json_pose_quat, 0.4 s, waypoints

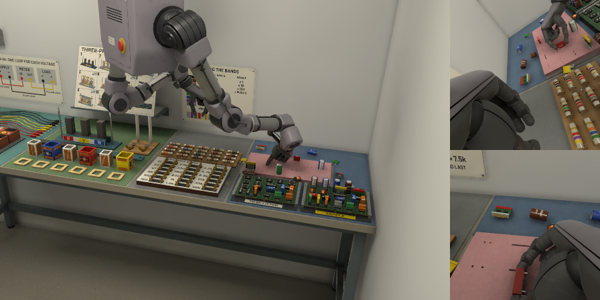R 524 -111 12, -30 41 -86, 88 47 -8, 15, tips 14 25 124, 22 66 125, 5 43 71, -11 40 63, -27 38 57. L 370 215 157, 0 0 -100, -82 57 0, 18, tips 15 -30 124, 22 -63 125, 5 -63 125, -11 -40 66, -27 -38 59. Base. Camera -630 -1355 844, 54 73 -42, 81 -58 3
{"right": {"position": [0.524, -0.111, 0.012], "rotation": [0.247, -0.504, -0.821, -0.100], "gripper": 0.015, "thumb": [0.014, 0.025, 0.124], "index": [0.022, 0.066, 0.125], "middle": [0.005, 0.043, 0.071], "ring": [-0.011, 0.040, 0.063], "little": [-0.027, 0.038, 0.057]}, "left": {"position": [0.370, 0.215, 0.157], "rotation": [0.000, -0.462, 0.887, -0.002], "gripper": 0.018, "thumb": [0.015, -0.030, 0.124], "index": [0.022, -0.063, 0.125], "middle": [0.005, -0.063, 0.125], "ring": [-0.011, -0.040, 0.066], "little": [-0.027, -0.038, 0.059]}, "base": [0.000, 0.000, 0.000]}

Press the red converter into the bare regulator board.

{"right": {"position": [0.524, -0.111, 0.016], "gripper": 0.000, "thumb": [0.017, 0.037, 0.122], "index": [0.021, 0.055, 0.122], "middle": [0.005, 0.043, 0.066], "ring": [-0.011, 0.041, 0.058], "little": [-0.027, 0.039, 0.053]}, "left": {"position": [0.374, 0.207, 0.157], "rotation": [0.006, -0.458, 0.889, -0.019], "gripper": 0.023, "thumb": [0.015, -0.026, 0.124], "index": [0.022, -0.068, 0.125], "middle": [0.005, -0.067, 0.125], "ring": [-0.012, -0.041, 0.066], "little": [-0.027, -0.037, 0.059]}}
